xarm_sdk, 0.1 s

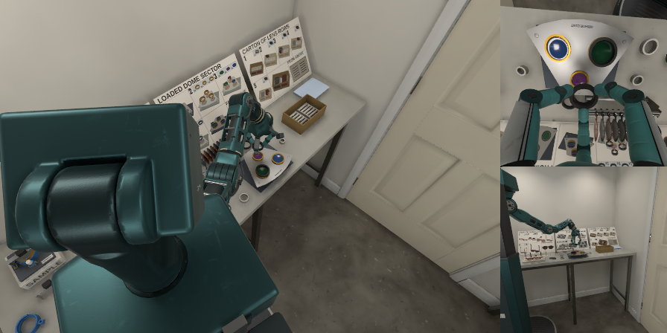R 478 -432 127, 0 2 -100, 19 98 1, 38, tips 0 -27 151, 24 14 151, -24 14 151. Base. Camera -91 -41 965, 48 -30 -82, -51 -86 2
arm.set_servo_cartesian([477.6, -432.3, 126.9, 179.2, -0.3, 169.2])
arm.set_gripper_position(220)
arm.move_thumb(0.0, -26.7, 151.0)
arm.move_index(24.0, 13.9, 151.3)
arm.move_middle(-24.1, 13.9, 151.2)
base.move(0.0, 0.0, 0.0)

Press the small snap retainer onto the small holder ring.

arm.set_servo_cartesian([482.9, -440.4, 88.5, 180.1, 0.3, 170.4])
arm.set_gripper_position(137)
arm.move_thumb(0.0, 3.8, 134.2)
arm.move_index(-16.0, -7.1, 122.3)
arm.move_middle(15.4, -7.1, 123.1)
